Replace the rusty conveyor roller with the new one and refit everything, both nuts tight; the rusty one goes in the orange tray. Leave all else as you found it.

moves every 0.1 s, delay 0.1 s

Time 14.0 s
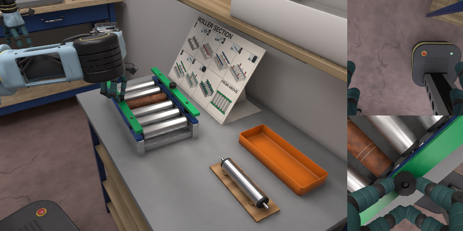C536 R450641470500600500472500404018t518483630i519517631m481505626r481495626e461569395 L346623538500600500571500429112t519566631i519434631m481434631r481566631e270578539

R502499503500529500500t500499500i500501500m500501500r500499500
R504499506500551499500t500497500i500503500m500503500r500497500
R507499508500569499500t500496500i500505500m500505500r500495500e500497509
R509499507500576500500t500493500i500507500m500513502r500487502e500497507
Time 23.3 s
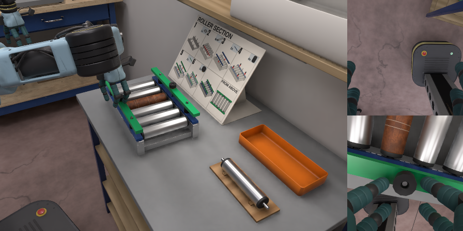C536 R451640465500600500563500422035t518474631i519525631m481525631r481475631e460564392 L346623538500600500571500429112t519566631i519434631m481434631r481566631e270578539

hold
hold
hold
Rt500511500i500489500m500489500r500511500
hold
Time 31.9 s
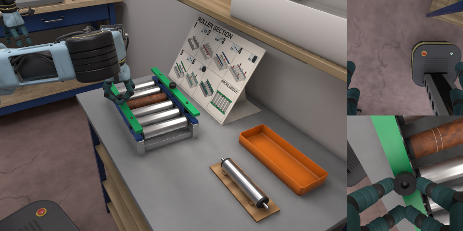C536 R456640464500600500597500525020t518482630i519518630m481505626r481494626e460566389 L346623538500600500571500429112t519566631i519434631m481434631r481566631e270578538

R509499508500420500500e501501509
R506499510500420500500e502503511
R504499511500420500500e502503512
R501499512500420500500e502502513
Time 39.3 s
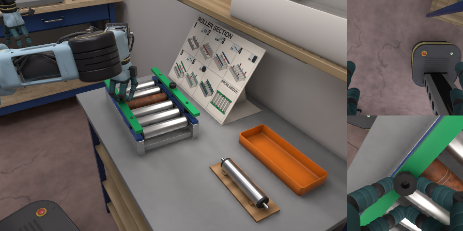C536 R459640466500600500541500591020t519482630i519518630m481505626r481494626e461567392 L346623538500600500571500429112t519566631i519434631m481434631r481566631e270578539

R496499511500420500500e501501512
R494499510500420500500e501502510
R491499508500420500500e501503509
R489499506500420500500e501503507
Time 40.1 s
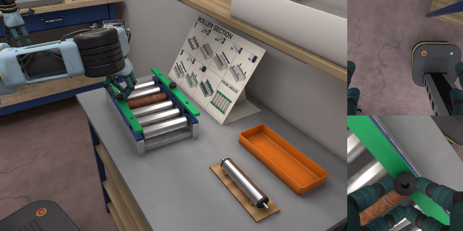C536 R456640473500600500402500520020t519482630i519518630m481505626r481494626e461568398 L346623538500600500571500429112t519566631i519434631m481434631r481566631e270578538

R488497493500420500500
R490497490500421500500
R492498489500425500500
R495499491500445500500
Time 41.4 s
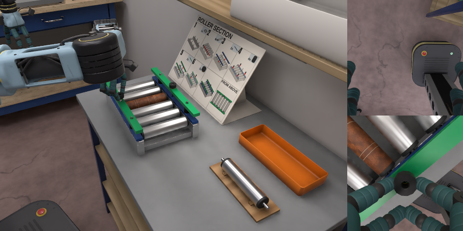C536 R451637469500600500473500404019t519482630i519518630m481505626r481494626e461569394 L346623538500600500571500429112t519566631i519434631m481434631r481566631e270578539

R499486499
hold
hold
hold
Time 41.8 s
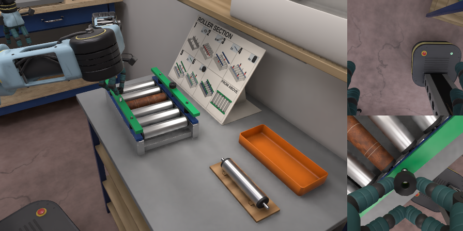C536 R450632469500600500472500404019t519482630i519518630m481505626r481494626e461567394 L346623538500600500571500429112t519566631i519434631m481434631r481566631e270578539

hold
R509500488500505500500
R519499476500510500500
R532499462500516500500
R540498453500520500500
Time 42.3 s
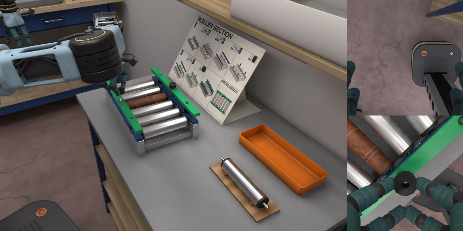C536 R453632467500600500468500405019t519482630i519518630m481505626r481494626e461568391 L346623538500600500571500429112t519566631i519434631m481434631r481566631e270578539

R545498447500522500500e488510450
R546498445500523500500
R546498445499523500500
R546499445499524500500
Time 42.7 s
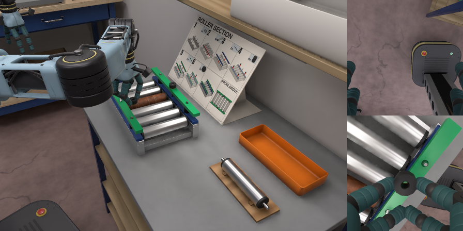C536 R466632451500600501448501415019t519482630i519518630m481505626r481494626e457572375 L346623538500600500571500429112t519566631i519434631m481434631r481566631e270578538

R547499445499524500500
R547499445499524500500
R547499445499524499500
R546502445499523499500
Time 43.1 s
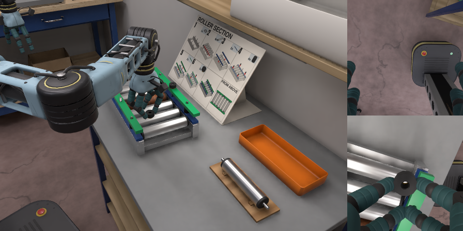C536 R482631434499600501427500432019t519482630i519518630m481505626r481494626e452577363 L346623538500600500571500429112t519566631i519434631m481434631r481566631e270578539

R541515450499521499500
R534531458499518499500t500517493i500472486
R522548472499512499500
R512560485
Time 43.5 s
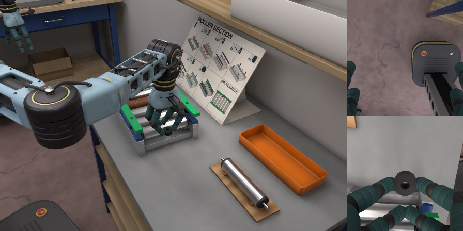C536 R495635418499600501413500451019t519482630i519518630m481505626r481494626e448580357 L346623538500600500571500429112t519566631i519434631m481434631r481566631e270578539

R504565494
R500563498
R499551499
R499537500
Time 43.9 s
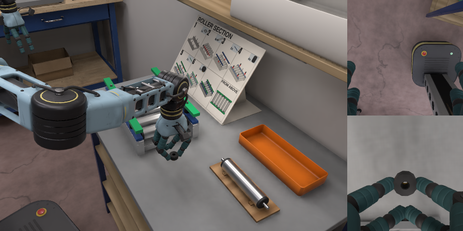C536 R499655414499600500410499456019t519482630i519518630m481505626r481494626e449581359 L346623538500600500571500429112t519566631i519434631m481434631r481566631e270578539

R499524500
R499517500
R499510500
R499505500
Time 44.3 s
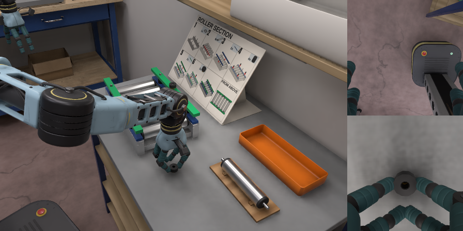C536 R499665414499600500410500456019t519482630i519518630m481505626r481494626e451582361 L346623538500600500571500429112t519566631i519434631m481434631r481566631e270578539

hold
hold
Rt500513496i500479491m500490495r500510495
Rt500504499i500492498m500497499r500504499
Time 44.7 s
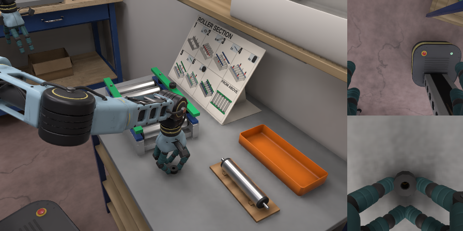C536 R499667414500600500410500456020t519482630i519518630m481506626r481494626e451583361 L346623538500600500571500429112t519566631i519434631m481434631r481566631e270578539

Rt500499500i500501500m500501500r500499500
Rt500497500i500503500m500503500r500497500
Rt500496500i500505500m500505500r500495500
Rt500491500i500509500m500514503r500486503
Ri500507501m500516504r500484504
Rt500496500i500504500m500514503r500486503
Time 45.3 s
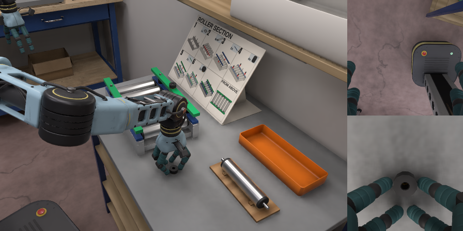C536 R499667414500600500410500456031t519476631i519523631m481512627r481488627e451583361 L346623538500600500571500429112t519566631i519434631m481434631r481566631e270578539

Ri500501500m500509502r500491502
Rm500505501r500495501
Rm500503501
Rr500498500
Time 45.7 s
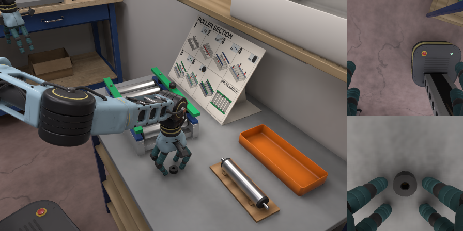C536 R499667414500600500410500456039t519472631i519527631m481526631r481474631e451583361 L346623538500600500571500429112t519566631i519434631m481434631r481566631e270578539

R499496500
R499484500r500499500
R499468500
R499449499
R499436500
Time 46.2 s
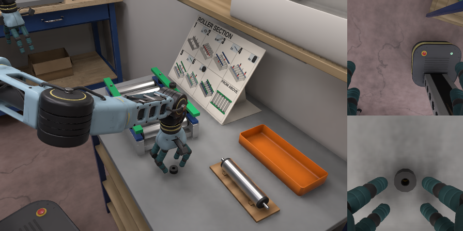C536 R499663414500600500410500456039t519472631i519527631m481527631r481473631e450582360 L346623538500600500571500429112t519566631i519434631m481434631r481566631e270578539

R496430504
R491431510
R479446525
R468463539
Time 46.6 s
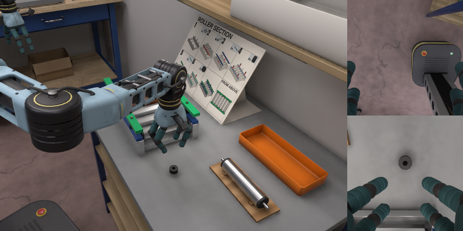C536 R498642415501600501410501456039t519472631i519527631m481527631r481473631e448581357 L346623538500600500571500429112t519566631i519434631m481434631r481566631e270578539

R458480551e512490519
R454490556e515488525
R452495558e518486531
R451497558e519487536
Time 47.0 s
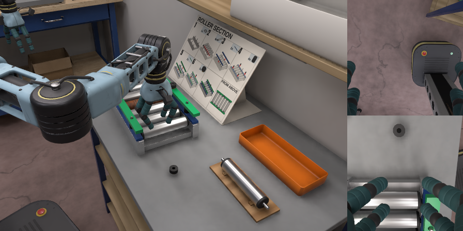C536 R487633429501600500410501456039t519472631i519527631m481527631r481473631e451578361 L346623538500600500571500429112t519566631i519434631m481434631r481566631e270578539

R451498558e519486541
R451498558e518485546
R451498559e516484550
R453498557
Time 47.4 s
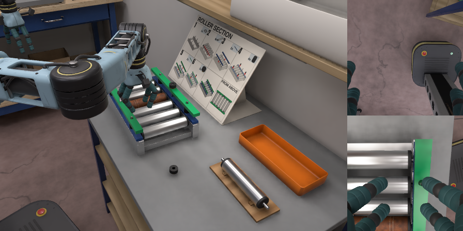C536 R472632448501600499410500456039t519472631i519527631m481527631r481473631e457574373 L346623538500600500571500429112t519566631i519434631m481434631r481566631e270578539

R458498550
R466498539
R478499525
hold
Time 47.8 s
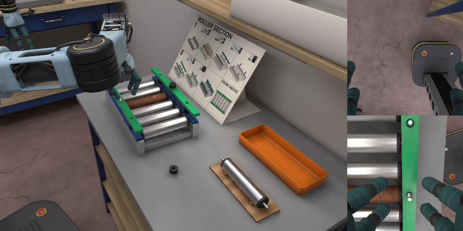C536 R458632465501600499410500456039t519472631i519527631m481527631r481473631e461569389 L346623538500600500571500429112t519566631i519434631m481434631r481566631e270578539

R496500503
hold
hold
hold
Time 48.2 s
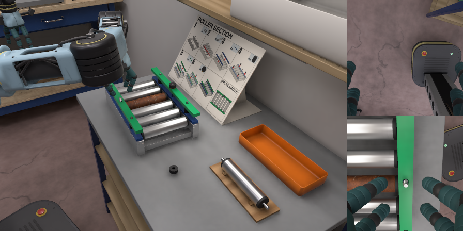C536 R455632468500600500410500456039t519472631i519527631m481527631r481473631e461569392 L346623538500600500571500429112t519566631i519434631m481434631r481566631e270578539

R498509500
R498519500
R498527500
R499528500
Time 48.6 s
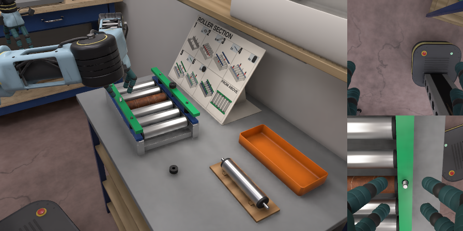C536 R455633468500600500410500456039t519472631i519527631m481527631r481473631e461570392 L346623538500600500571500429112t519566631i519434631m481434631r481566631e270578539

R499525499
R499520499
R499512499
hold
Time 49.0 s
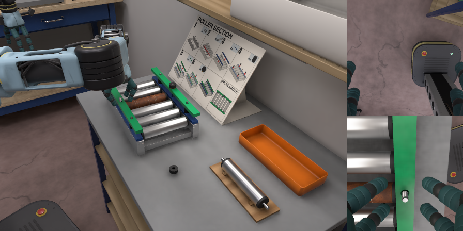C536 R455642469500600500410500456039t519472631i519527631m481527631r481473631e462573394 L346623538500600500571500429112t519566631i519434631m481434631r481566631e270578539

hold
R500500499
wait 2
Rt500511500i500489500m500488500r500511500
hold
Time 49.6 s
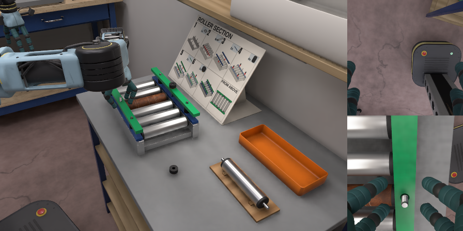C536 R455644468500600500410500456039t519472631i519527631m481527631r481473631e462574394 L346623538500600500571500429112t519566631i519434631m481434631r481566631e270578539

Rt500511500i500489500m500488500r500512500
Rt500503499i500495498m500494498r500506498
Rt500514494i500478490m500476489r500522490
Rt500525486i500462476m500461474r500538476
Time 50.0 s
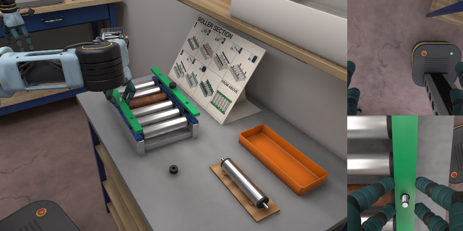C536 R455644468500600500410500456020t519482631i519518631m481518632r481482631e462574394 L346623538500600500571500429112t519566631i519434631m481434631r481566631e270578539

Rt500530482i500457468m500455466r500544468
Ri500457469
Rt499528484r500542469
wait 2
R499496499
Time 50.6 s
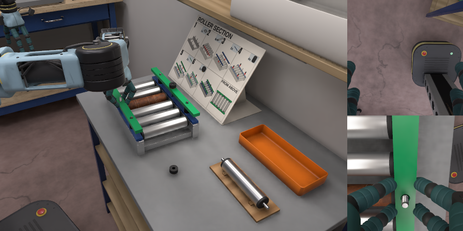C536 R455644468500600500410500456017t518484629i519517630m481517631r481483630e462574394 L346623538500600500571500429112t519566631i519434631m481434631r481566631e270578539

R499492499e499493501
R500486499e499491501
R500481499e499492499
R500479499e499492499
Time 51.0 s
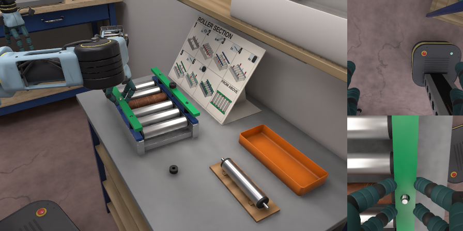C536 R455642468500600500410500456017t518484629i519517630m481517631r481484630e461572393 L346623538500600500571500429112t519566631i519434631m481434631r481566631e270578539

R499480499e499494500
R499486499
R499492499
hold
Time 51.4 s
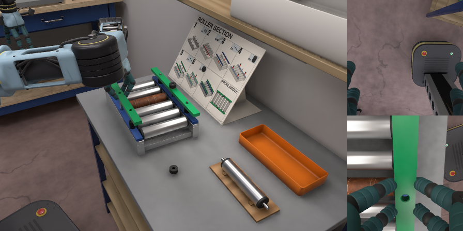C536 R455636468500600500410500456017t518484629i519517630m481517631r481484630e461570393 L346623538500600500571500429112t519566631i519434631m481434631r481566631e270578539

hold
hold
R504499486500500501500
R508499472
R514499456
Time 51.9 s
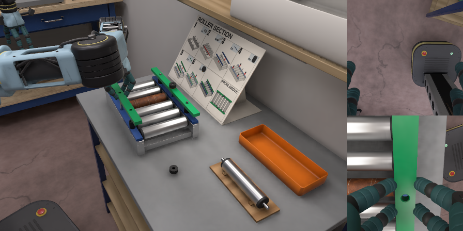C536 R455636468500600500410500456017t518484629i519517630m481517631r481484630e461570392 L346623538500600500571500429112t519566631i519434631m481434631r481566631e270578539

R517499446
R518499441
R518500439
R519500439
